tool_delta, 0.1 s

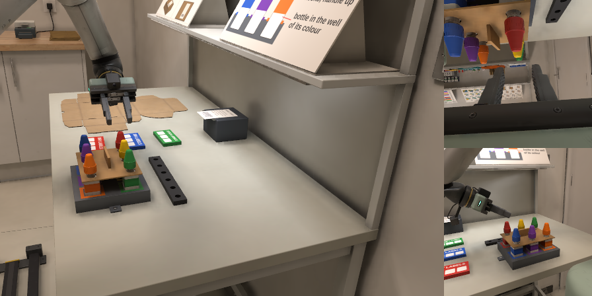R -235 311 894, 33 49 -81, 92 0 38, 37. Base. Camera 465, 2 39 92, 100 -5 0

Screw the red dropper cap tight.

R500500500500501497500
